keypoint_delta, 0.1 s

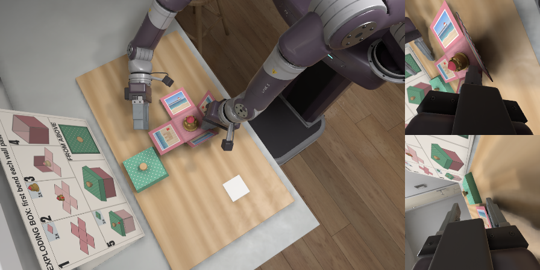R -184 782 314, 1 36 -93, 0 93 36, 62. L 12 786 320, -46 88 12, 85 47 -21, 0. Base. Camera 1622, 0 94 34, 100 0 0

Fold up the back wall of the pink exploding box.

R500500500 L498503500 B500500500
